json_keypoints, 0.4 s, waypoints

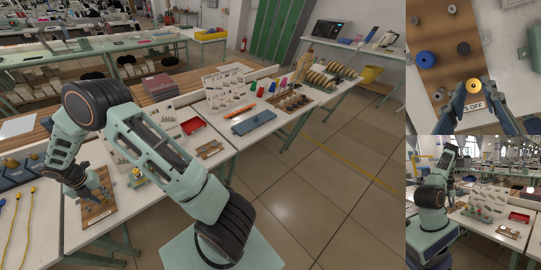R 459 331 49, 1 0 -100, -1 -100 0, 31. Base. Camera -13 89 725, 58 -39 -71, -56 -83 0
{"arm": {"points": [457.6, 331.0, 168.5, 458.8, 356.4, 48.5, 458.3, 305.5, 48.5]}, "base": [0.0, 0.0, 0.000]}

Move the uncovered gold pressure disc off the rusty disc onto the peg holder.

{"arm": {"points": [457.9, 330.4, 159.5, 458.6, 355.0, 39.6, 458.6, 306.9, 39.4]}, "base": [0.1, -0.3, 0.000]}
